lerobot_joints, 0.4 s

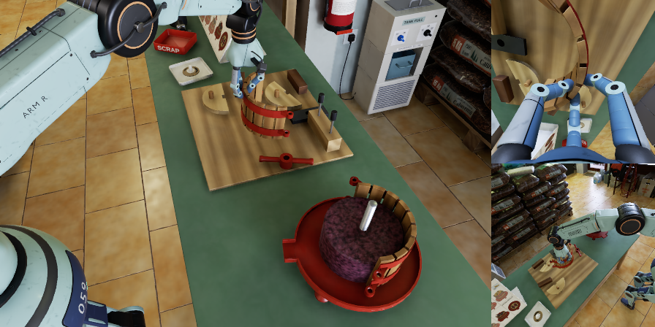R joints -38 65 42 -3 68 -122, 540 430 905, 0 1 -100, -95 32 0, 19, tips 0 -7 146, 20 13 149, -17 14 149. Torso joints 302. Base. Camera 322 -356 1491, 17 65 -74, 96 -29 -3
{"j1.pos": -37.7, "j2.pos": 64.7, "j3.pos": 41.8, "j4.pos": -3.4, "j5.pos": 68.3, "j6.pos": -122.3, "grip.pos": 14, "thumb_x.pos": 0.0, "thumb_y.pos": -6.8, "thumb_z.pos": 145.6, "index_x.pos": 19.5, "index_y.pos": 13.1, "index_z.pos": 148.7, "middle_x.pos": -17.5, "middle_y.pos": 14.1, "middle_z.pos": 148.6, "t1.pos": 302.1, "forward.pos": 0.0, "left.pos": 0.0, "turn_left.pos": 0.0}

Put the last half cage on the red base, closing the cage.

{"j1.pos": -33.2, "j2.pos": 49.5, "j3.pos": 59.1, "j4.pos": -3.1, "j5.pos": 65.9, "j6.pos": -123.8, "grip.pos": 3, "thumb_x.pos": 0.0, "thumb_y.pos": 16.4, "thumb_z.pos": 130.2, "index_x.pos": 7.8, "index_y.pos": -8.8, "index_z.pos": 138.8, "middle_x.pos": -6.5, "middle_y.pos": -8.5, "middle_z.pos": 138.9, "t1.pos": 302.2, "forward.pos": -0.1, "left.pos": 0.0, "turn_left.pos": 0.0}
